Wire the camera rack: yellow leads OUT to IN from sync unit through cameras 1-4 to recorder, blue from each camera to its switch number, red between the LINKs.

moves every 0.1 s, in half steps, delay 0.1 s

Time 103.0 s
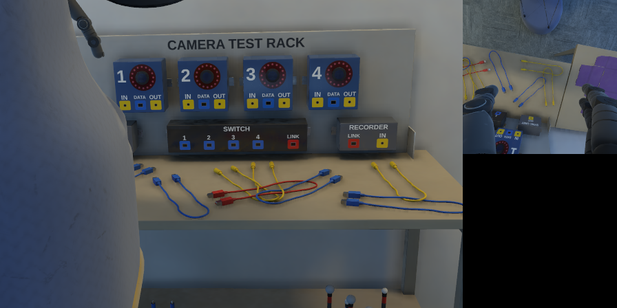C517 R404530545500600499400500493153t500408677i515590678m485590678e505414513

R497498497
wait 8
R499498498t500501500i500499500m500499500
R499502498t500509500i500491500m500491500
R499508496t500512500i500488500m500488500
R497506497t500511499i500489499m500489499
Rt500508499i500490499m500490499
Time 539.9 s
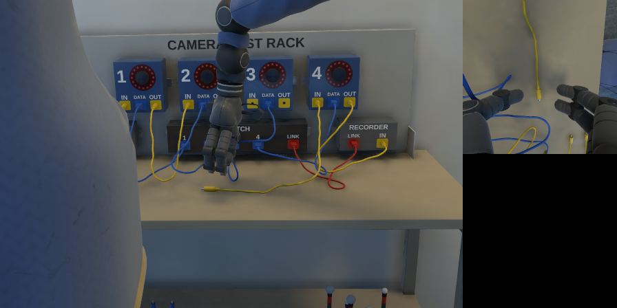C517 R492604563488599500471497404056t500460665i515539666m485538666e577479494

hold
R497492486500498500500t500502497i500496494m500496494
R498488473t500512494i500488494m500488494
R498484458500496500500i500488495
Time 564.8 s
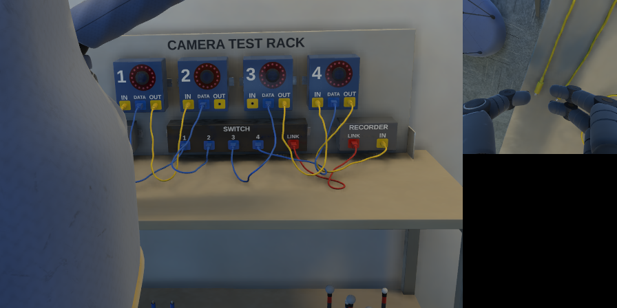C517 R429612535515599507475497597030t500473659i515525660m485526660e510474530

R493508498
R493508498502502499500
R493508498502502499500
R495508498500504500500
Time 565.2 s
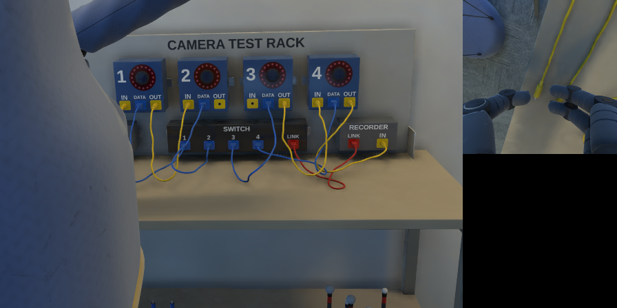C517 R428614535515599507477497597030t500473659i515525660m485526660e509476530

R496508500
R496508500500502500500
R495508498500502500500
R495508498
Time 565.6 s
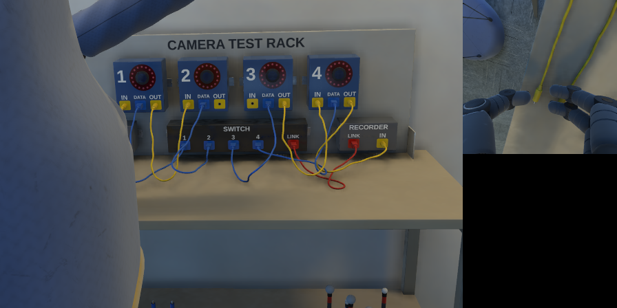C517 R427616535516599506479497598030t500473659i515525660m485526660e508478531

R497506497500502500500
R497506497e498502501
R499506498
R499508498
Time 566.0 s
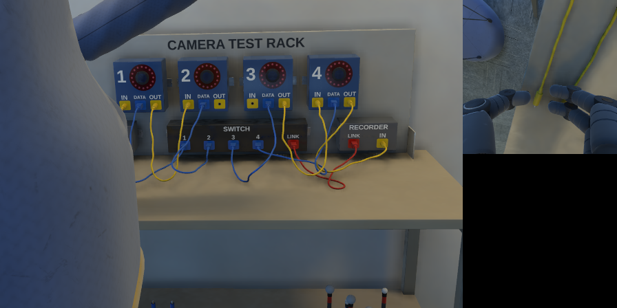C517 R427618535515599506480497598030t500473659i515525660m485526660e507479531

R499508498
R497508499
R497506499
R499506498
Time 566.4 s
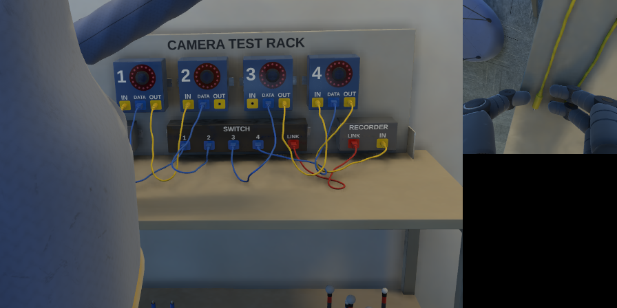C517 R427620535515599506480497598030t500473659i515525660m485526660e506480531

R499498498
Ri500501501
R497496499i500501501
hold
hold
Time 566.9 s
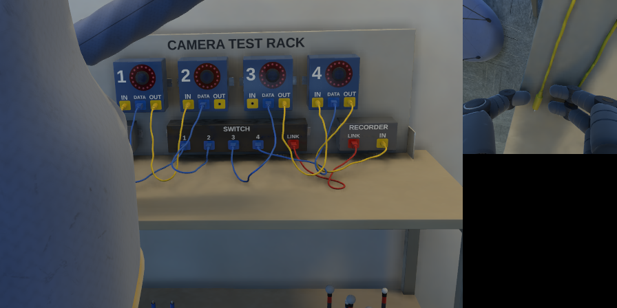C517 R427620535515599506480497598030t500473659i515525660m485526660e507480531

hold
Rt500503500i500498501m500498501
R499496498t500505500i500495500m500495500
Rt500505500
Rt500504500i500495500m500495500
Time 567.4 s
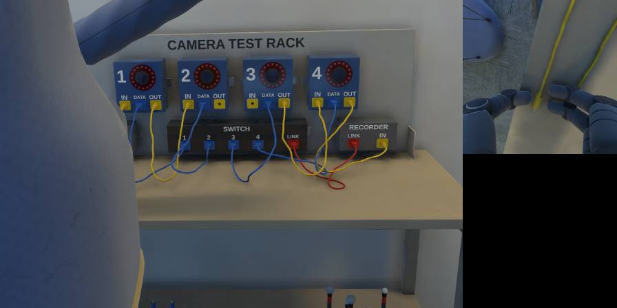C517 R427620535515599506480497598024t500476659i515523660m485523660e507480531

Rt500503500i500495500m500495500
R497496497i500495500m500495500
Rt500503500i500495500m500495500
Rt500503500i500495500m500495500
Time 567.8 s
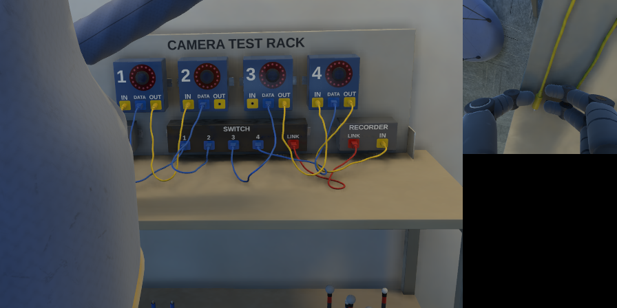C517 R427620535515599506480497598015t500480659i515517660m485517660e506480531

R499498498t500504500i500495500m500495500
Rt500504500i500495500m500495500
Rt500504500i500495500m500495500
Rt500505500i500495500m500495500
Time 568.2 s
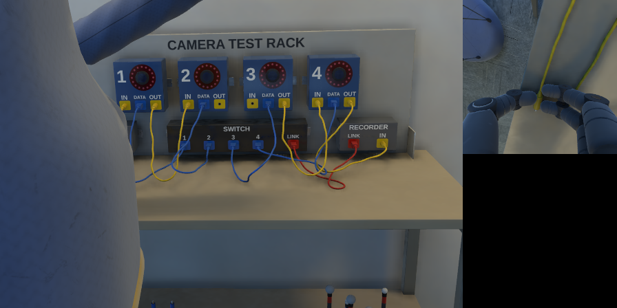C517 R427620535515599506480497598006t500484659i515512660m485512660e506480531

Rt500500499i500495500m500500499
Ri500494500
Ri500494499
Rt500505498i500497498m500496499
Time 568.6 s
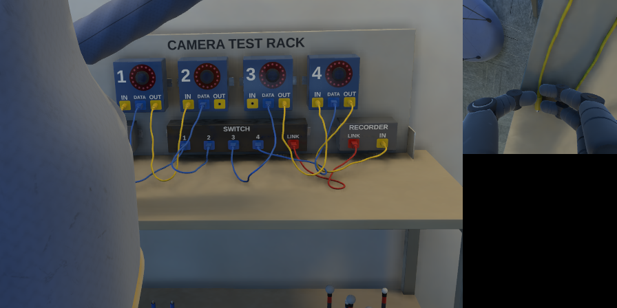C517 R427620535515599506480497598004t500483659i515507661m485512660e506480531

Rm500496499
R499498496t500505498
Rt500505498i500497498m500495498
Rt500506497i500496497m500495497
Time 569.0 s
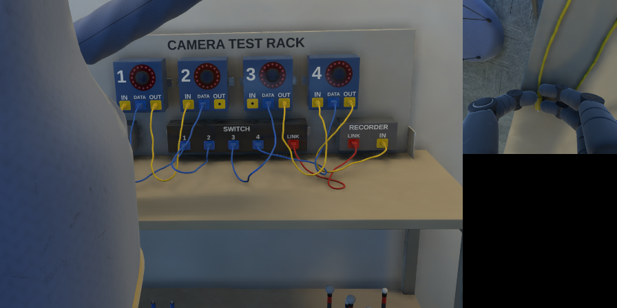C517 R427620535515599506480497598003t500484659i515508661m485512661e507480531

Rm500494497
hold
R504486499t500507496i500495497
R509460501
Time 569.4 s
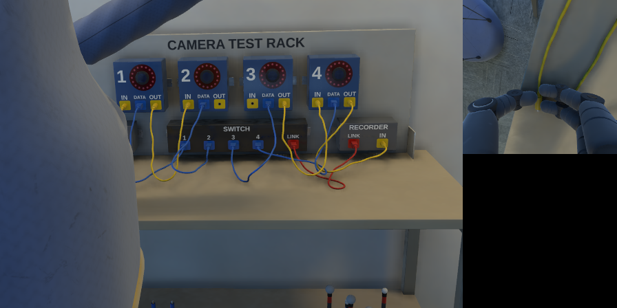C517 R427620535515599506480497598003t500484659i515507661m485512661e507480531

R527432504503492501500t500508496i500494497m500493496
R550412508504476500500e573432478
R577410515507462502500t500509495i500494496m500492496e598424464
R596424520508454503500e628438448
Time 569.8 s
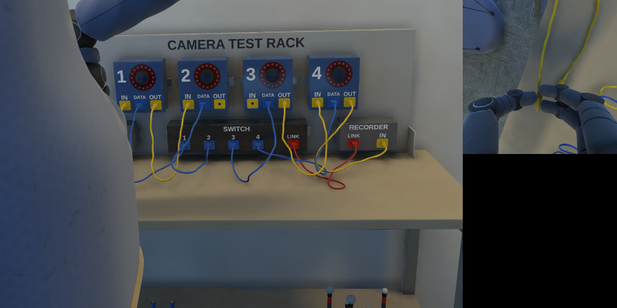C517 R435605537514599510468494595003t500484659i515507661m485512661e516471528

R605440521506450504500t500510494i500493495m500491495e644460435
R600448521506450504500e645470426
R592452522506450504500e638474418
R589452530506448504500t500512493i500492495m500490494
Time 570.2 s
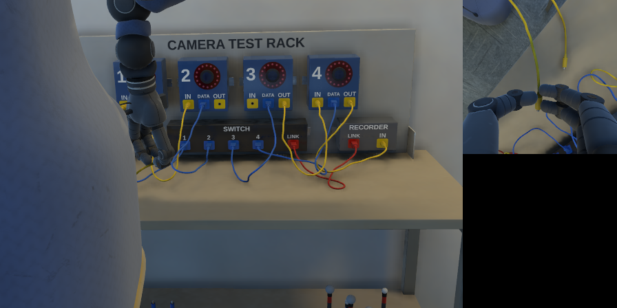C517 R457593542505598519437488577003t500484659i515507660m485512661e544459515

R587450541507446506500
R583452558505446509500e620502401
R578454575505446509500t500513492i500490494m500488493e595504414
R563460596503446507500e561504442
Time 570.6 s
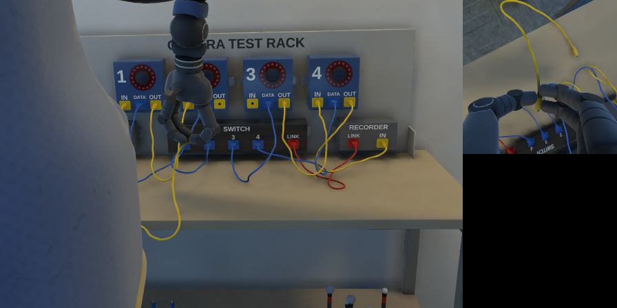C517 R475583553491597522413481546003t500485659i515507660m485512661e571457495

R547468608503446507500e530506471
R532472621503454507500t500514491i500489493m500487493e497502503
R525476624502464506500e477500524
R518482624503478503500e457500543
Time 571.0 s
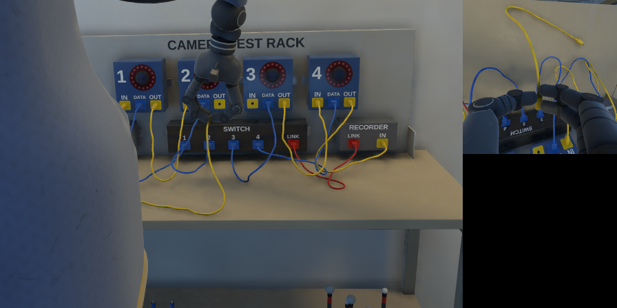C517 R485577578478596518404475512003t500485659i515507660m485512661e578457489

R518490622t500516490i500488493m500486492e447504551
R511502605e447512551
R505514580502500499500e453516544
R501514553t500517489i500487492m500485491
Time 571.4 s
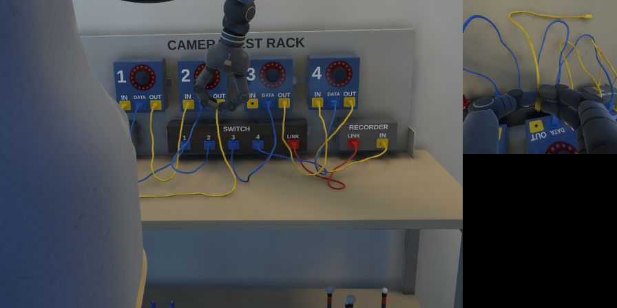C517 R488577602475595517404474505003t500485660i515507661m485512661e568457498

R499506537
R499500520t500518488i500486491m500484491
hold
Rt500519487m500483490
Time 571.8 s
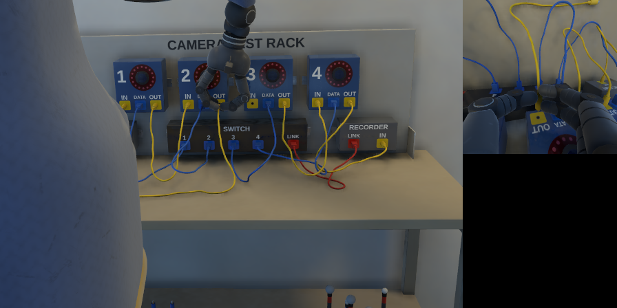C517 R489578609475595517404474505002t500485660i515507661m485512661e562458503

R497496497
Rt500520487i500485490m500482490
hold
hold
R497496503t500521486i500484490m500481489
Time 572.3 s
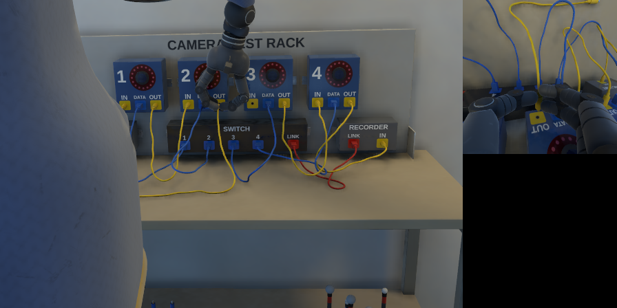C517 R489578609475595517404474505002t500485660i515507661m485512662e562458504

R497496510
R497496514
R498496516
R499496513
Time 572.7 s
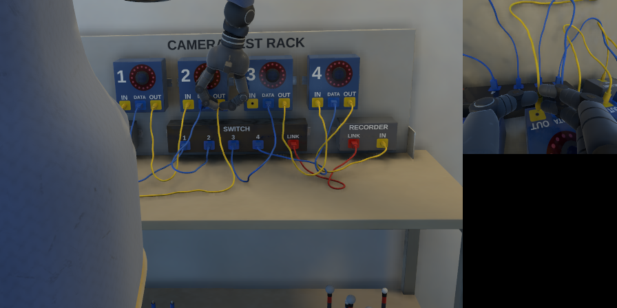C517 R488578612475595517404474505002t500485660i515507661m485512662e561459505

R499498509
R500498504
R499496503
R498496507
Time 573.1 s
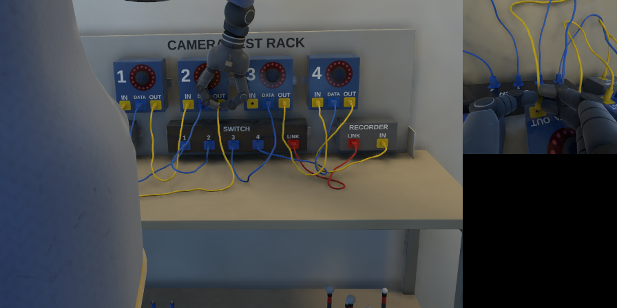C517 R489578614475595517404474505002t500485660i515507661m485512662e559459506

R498496507
R497496508
hold
hold
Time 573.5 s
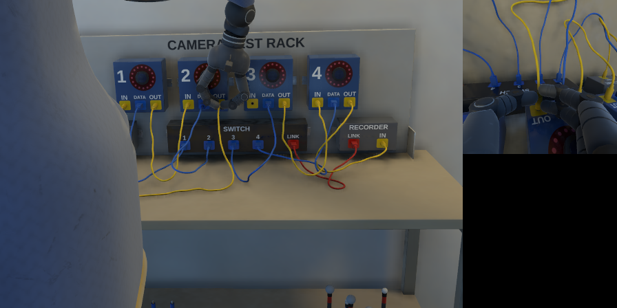C517 R489578615475595517404474505002t500485660i515507661m485512662e558459506

R497496508500500500500
R498496511
R497496514
R498496516
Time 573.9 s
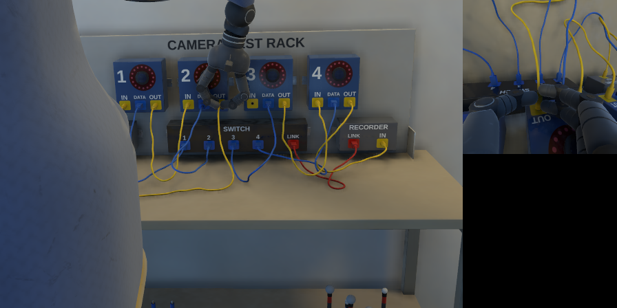C517 R489578616475595517404474506002t500485660i515507661m485512662e558459507

R497496514
R498496516
hold
hold
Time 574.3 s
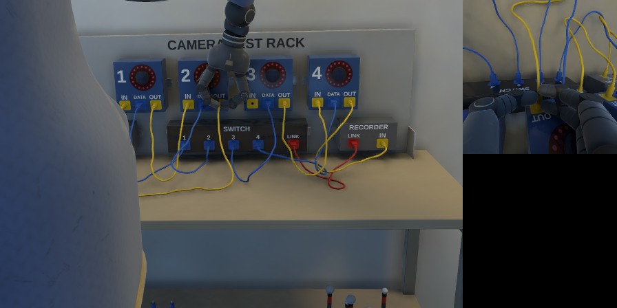C517 R489578616475595517404474506002t500485660i515507661m485512661e557460508

R498496505
R497496497
R496496495
R496496495
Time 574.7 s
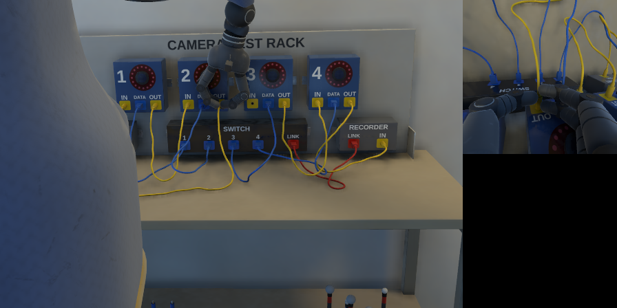C517 R489578616475595517404474506002t500485660i515506661m485512661e557460507

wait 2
Rt500519486i500486490m500483490
Rt500508494i500498495m500494495
Rt500495497i500512498m500507498
Rt500490499i500515499m500511499
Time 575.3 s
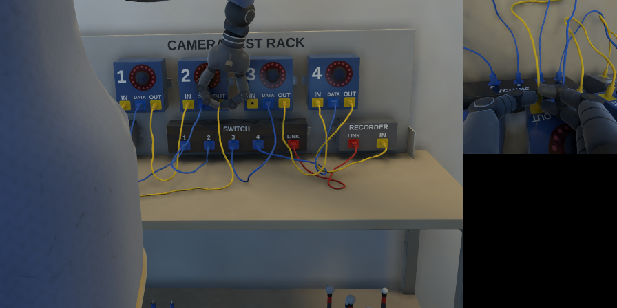C517 R489578616475595517404474506003t500485660i515508660m485512661e558460507

Rt500489500i500516500m500513499
Rt500493501i500509501m500508501
Rt500498500m500503500
hold
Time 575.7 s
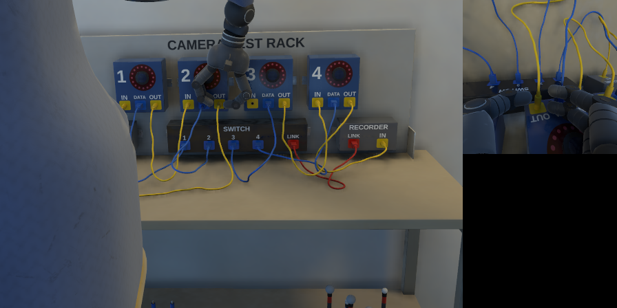C517 R489578616475595517404474505027t500475659i515523660m485524660e558460507

hold
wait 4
R490486474e503492497
R476474449
R456462427
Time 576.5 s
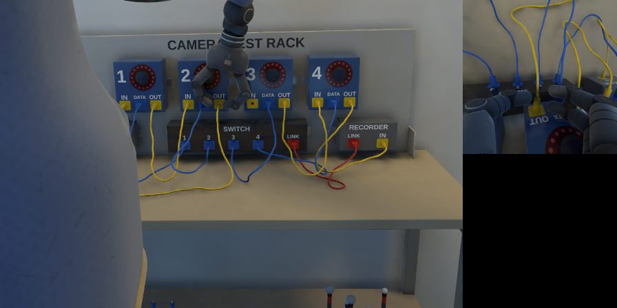C517 R488577613475595517404474506027t500475659i515524660m485524660e559458506

R433458417
R406468436e487482505
R382478467500500500500e454486531
R369490493e431498548
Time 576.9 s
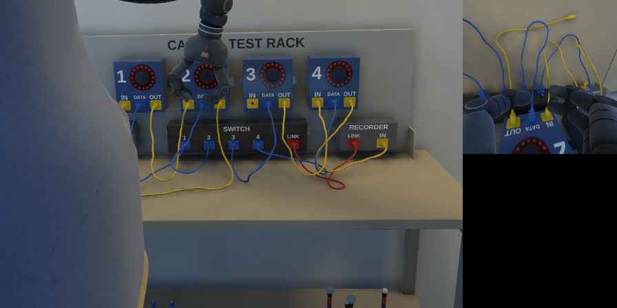C517 R472570599475595518404474505027t500475659i515524660m485524660e562454503

R373498511502500499500e420506555
R398502542e416512554
R429500571e416514550
R465512580e428520541
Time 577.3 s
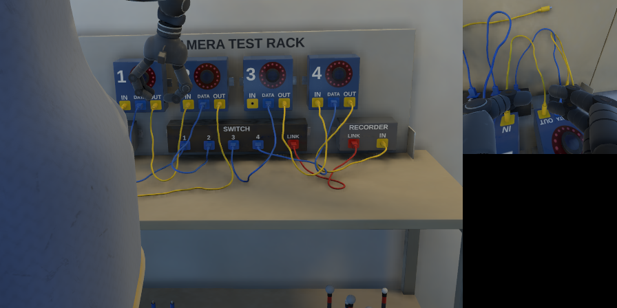C517 R448570605476595519403475506027t500475659i515524660m485524660e545453513

R489520577
R498528550
R494532522
R494526507
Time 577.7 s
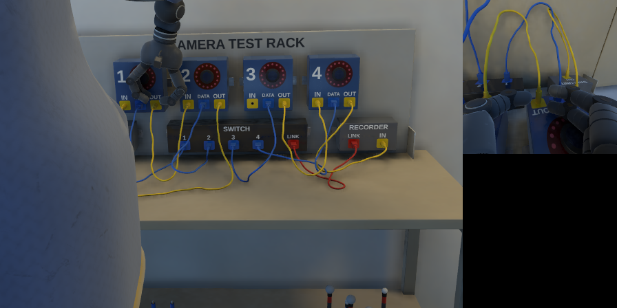C517 R445576618476595518404474505027t500475659i515524660m485524660e533457521

R494516500
R496506500
R497500499502500499500
hold
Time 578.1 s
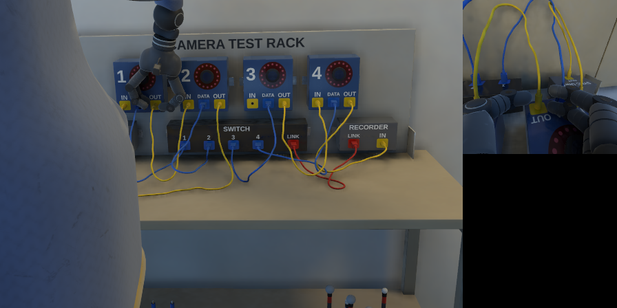C517 R444579619476595519404474505027t500475659i515524660m485524660e531460522

hold
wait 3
R499494496
hold
hold
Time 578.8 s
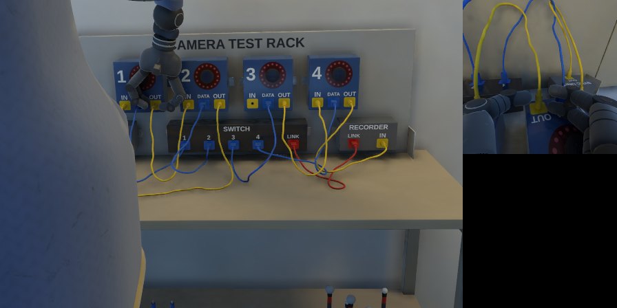C517 R444579619476595519403474505027t500475659i515524660m485524660e531460522

hold
Rt500506500i500496500m500496500
Rt500507500i500495500m500495500
Ri500495500m500495500
Rt500503500i500495500m500495500
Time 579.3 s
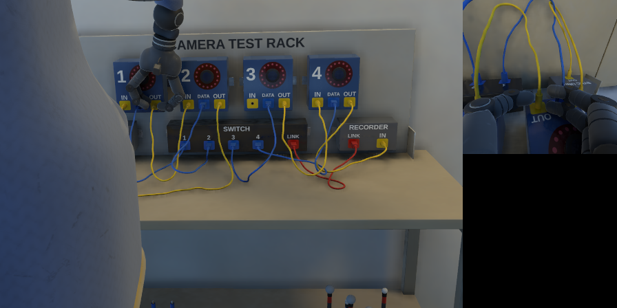C517 R444579619476595519403474505018t500480659i515520660m485520660e531460522

Rt500502500i500495500m500495500
Rt500502500i500495500m500495500
Rt500503500i500495500m500495500
Rt500504500i500495500m500495500
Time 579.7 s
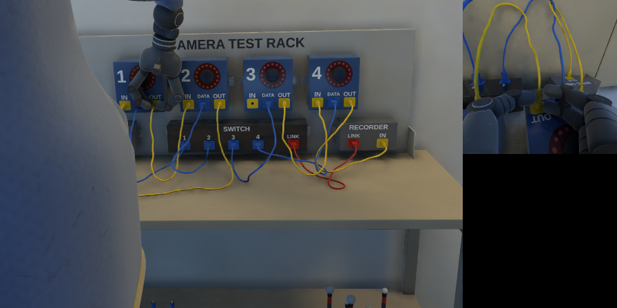C517 R444579619476595519403474505010t500483659i515514660m485515660e531460522

Rt500499499i500495500m500495500
Rt500498499i500495500m500498500
R497498499t500504498i500498499m500497499
Rt500512494i500494495m500492495
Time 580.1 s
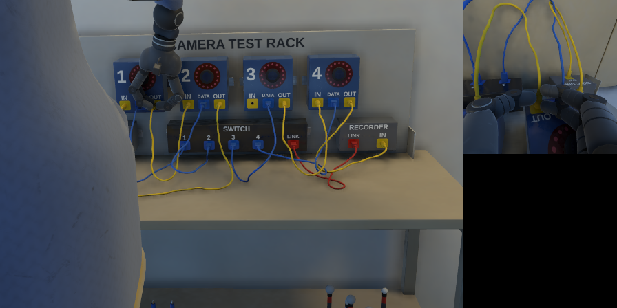C517 R444579619476595519403474505005t500483658i515509660m485512661e531460522

Rt500517490i500490492m500488492
Rt500518489i500488492m500485491
Rt500518488i500487492m500484490
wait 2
R498498501
R498498505
R498498507
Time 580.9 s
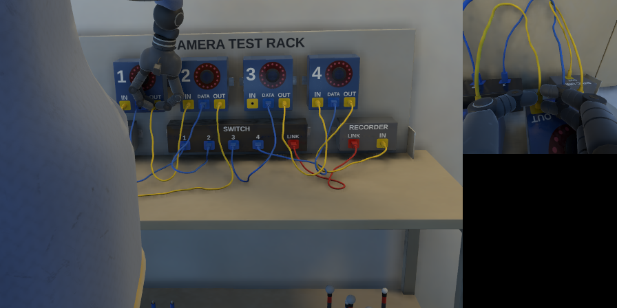C517 R444579619476595519403474505004t500485659i515509660m485512660e531460522

R497498510
R499498513
R500498515t500520488i500486492
hold
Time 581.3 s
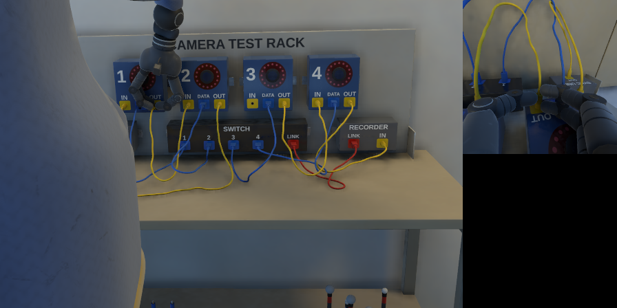C517 R444579619476595519403474505004t500485659i515509660m485512660e531461522

hold
R499498503
R499498496
R498498494
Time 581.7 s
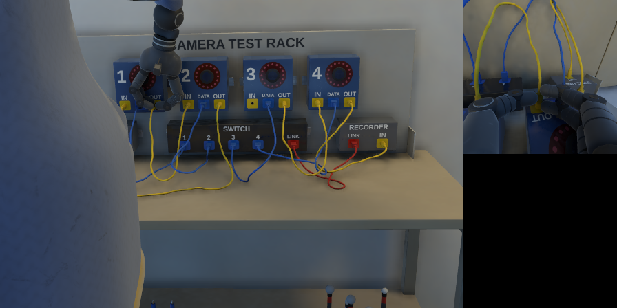C517 R444579619476595520403475505004t500485659i515509660m485513660e531461522

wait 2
R499494496500500500500
hold
Rt500520486i500485490m500482490
hold
R499496496500500500500
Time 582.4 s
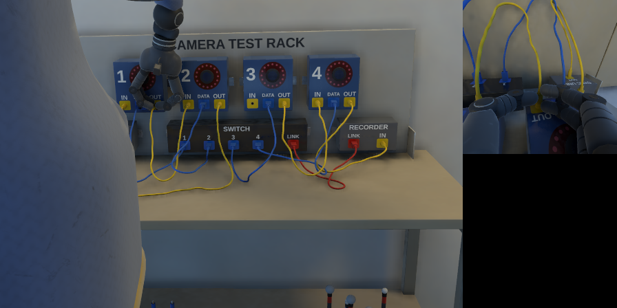C517 R444579619476595520403475504003t500485659i515509660m485513661e532460522

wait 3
Rt500519487i500485491
Rt500512491i500492494m500490493
Rt500499498i500505498m500502497
Rt500491499i500513500m500510499
Rt500489500i500514500m500511499
Rt500490501m500510501
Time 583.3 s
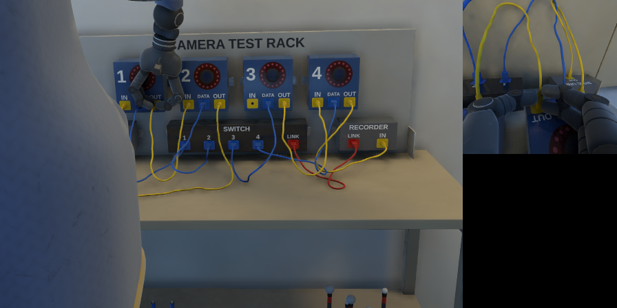C517 R444579619476595520403475504008t500484658i515514659m485515659e532460521

Rt500496500i500504500m500504500
Rm500501501
Rt500501500
hold
hold
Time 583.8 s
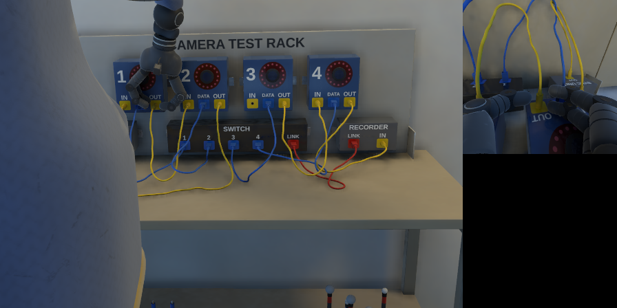C517 R444579619476595520403475505026t500475658i515523660m485524660e532460521

R502476484498502501500
R505456464t500502499i500499500m500498499
R501454426t500500499i500500501m500499500
R496470390500494500500t500502499i500498500m500498499e560478466
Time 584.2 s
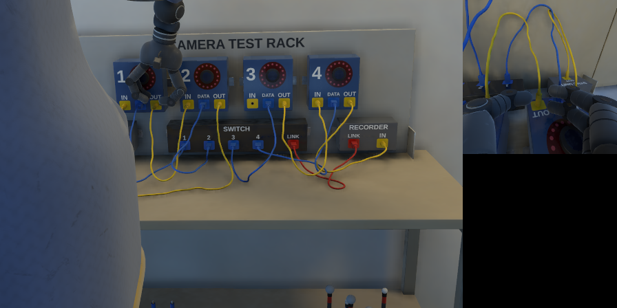C517 R445574614476595519404474506025t500476658i515523660m485523660e535458520

R487486374499472498500t500504499i500497499m500496499e549478470
R479500375497448493500t500505498i500496498m500495498e527480481
R475512385498426490500t500499501i500500501m500501500e502478493
R475520396498414488500i500501501
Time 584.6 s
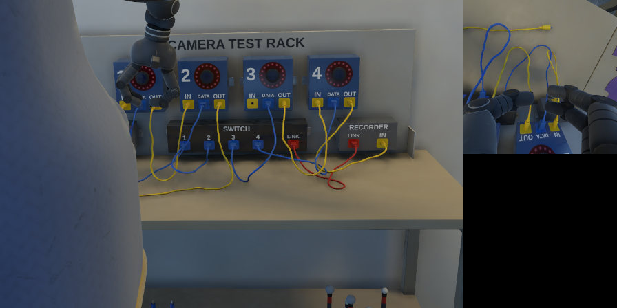C517 R442572588475596514405478480017t500480657i515520659m485519659e545452513

R474520405499408487500i500502501m500503501
R474524411502408489500e462474513
R475530413505408490500
R475538420505410490500
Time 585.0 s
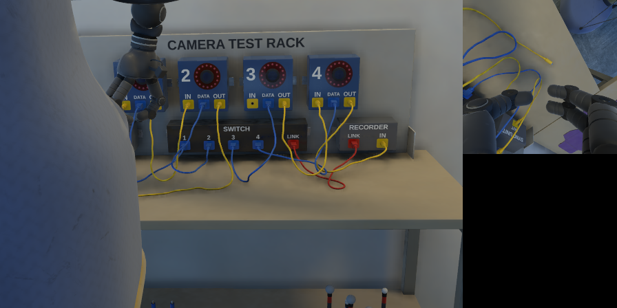C517 R438577569479598500436486425023t500477659i515522660m485522660e541446514

R476558434507410491500e457524528
R479578452509410494500e459544531
R487598473507418497500e459558533
R490600491507432497500e471578531
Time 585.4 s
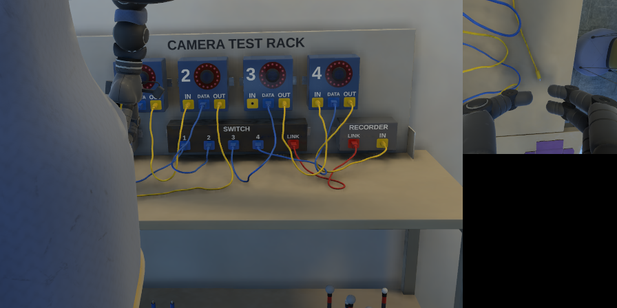C517 R433591556486599494496493400023t500477659i515522660m485522660e532448519

R494584496506460498500
R498558494
R499524498
R499506496
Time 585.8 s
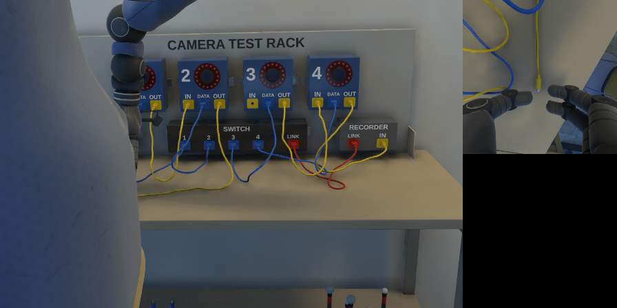C517 R433608555489599493520496402023t500477659i515522660m485522660e527461524

hold
hold
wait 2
R497498499
R497498499
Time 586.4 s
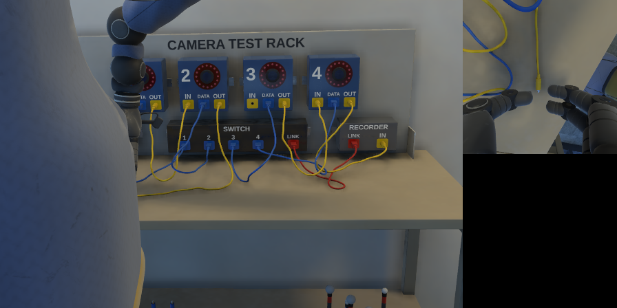C517 R433608555489599494520496402023t500477659i515522660m485522660e527462524

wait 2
R500500500
R500504500500498500500
R502506499
R502508499
R502508499
